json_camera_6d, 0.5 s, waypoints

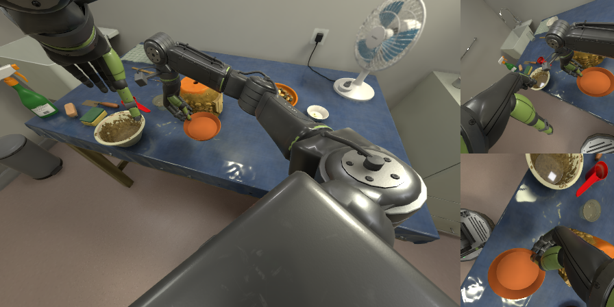R -161 -132 593, 56 66 50, -72 10 68, 0, tips 16 40 124, 22 55 125, 3 54 125, -12 47 120, -28 52 109. L -208 -110 316, 0 57 82, 60 66 -45, 96, tips 15 12 123, 21 -106 124, 4 -106 125, -13 -107 122, -28 -104 102. Camera 1347, 0 -57 -82
{"right": {"position": [-0.161, -0.132, 0.593], "rotation": [-0.398, 0.745, -0.535, -0.723, 0.104, 0.683], "gripper": 0.000, "thumb": [0.016, 0.040, 0.124], "index": [0.022, 0.055, 0.125], "middle": [0.003, 0.054, 0.125], "ring": [-0.012, 0.047, 0.120], "little": [-0.028, 0.052, 0.109]}, "left": {"position": [-0.208, -0.110, 0.316], "rotation": [0.796, -0.497, 0.345, 0.605, 0.656, -0.452], "gripper": 0.096, "thumb": [0.015, 0.012, 0.123], "index": [0.021, -0.106, 0.124], "middle": [0.004, -0.106, 0.125], "ring": [-0.013, -0.107, 0.122], "little": [-0.028, -0.104, 0.102]}}

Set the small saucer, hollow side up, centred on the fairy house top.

{"right": {"position": [-0.143, -0.190, 0.566], "rotation": [-0.059, 0.800, -0.597, -0.749, 0.360, 0.557], "gripper": 0.000, "thumb": [0.020, 0.074, 0.105], "index": [0.019, 0.034, 0.115], "middle": [0.005, 0.045, 0.120], "ring": [-0.011, 0.046, 0.120], "little": [-0.027, 0.052, 0.109]}, "left": {"position": [-0.208, -0.110, 0.316], "rotation": [0.796, -0.497, 0.345, 0.605, 0.656, -0.452], "gripper": 0.096, "thumb": [0.015, 0.012, 0.123], "index": [0.021, -0.106, 0.124], "middle": [0.004, -0.106, 0.125], "ring": [-0.013, -0.107, 0.122], "little": [-0.028, -0.104, 0.102]}}
